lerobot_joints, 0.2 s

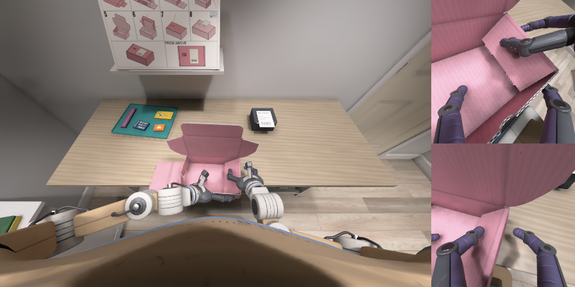R joints 3 16 -76 114 73 -51 81, 334 -104 901, 74 14 -66, 19 -98 1, 51, tips 0 -42 146, 0 26 146. L joints 14 26 -70 114 -12 -53 149, 261 -6 878, 37 -56 -74, -59 -76 28, 126, tips 0 74 146, 0 -74 147. Torso joints 614. Base. Head 0 56. Camera 83 0 1472, 56 0 -83, 0 -100 0
{"right_j1.pos": 3.0, "right_j2.pos": 16.1, "right_j3.pos": -75.5, "right_j4.pos": 114.1, "right_j5.pos": 72.6, "right_j6.pos": -50.6, "right_j7.pos": 80.6, "right_grip.pos": 40, "right_thumb_x.pos": 0.0, "right_thumb_y.pos": -41.9, "right_thumb_z.pos": 145.9, "right_index_x.pos": 0.0, "right_index_y.pos": 25.7, "right_index_z.pos": 146.5, "left_j1.pos": 14.0, "left_j2.pos": 25.7, "left_j3.pos": -69.9, "left_j4.pos": 114.3, "left_j5.pos": -12.0, "left_j6.pos": -52.9, "left_j7.pos": 148.8, "left_grip.pos": 100, "left_thumb_x.pos": 0.0, "left_thumb_y.pos": 73.7, "left_thumb_z.pos": 145.7, "left_index_x.pos": 0.0, "left_index_y.pos": -73.6, "left_index_z.pos": 146.7, "t1.pos": 614.3, "forward.pos": 0.0, "left.pos": 0.0, "turn_left.pos": 0.0, "pan.pos": 0.1, "tilt.pos": 56.0}

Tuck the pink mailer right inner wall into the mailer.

{"right_j1.pos": 1.6, "right_j2.pos": 11.9, "right_j3.pos": -73.3, "right_j4.pos": 109.7, "right_j5.pos": 74.9, "right_j6.pos": -48.0, "right_j7.pos": 78.0, "right_grip.pos": 33, "right_thumb_x.pos": 0.0, "right_thumb_y.pos": -44.1, "right_thumb_z.pos": 145.8, "right_index_x.pos": 0.0, "right_index_y.pos": 13.7, "right_index_z.pos": 146.5, "left_j1.pos": 13.4, "left_j2.pos": 26.1, "left_j3.pos": -68.6, "left_j4.pos": 112.5, "left_j5.pos": -14.5, "left_j6.pos": -49.9, "left_j7.pos": 152.1, "left_grip.pos": 100, "left_thumb_x.pos": 0.0, "left_thumb_y.pos": 72.6, "left_thumb_z.pos": 146.3, "left_index_x.pos": 0.0, "left_index_y.pos": -75.9, "left_index_z.pos": 145.9, "t1.pos": 615.0, "forward.pos": 0.0, "left.pos": 0.0, "turn_left.pos": 0.0, "pan.pos": 0.2, "tilt.pos": 56.0}
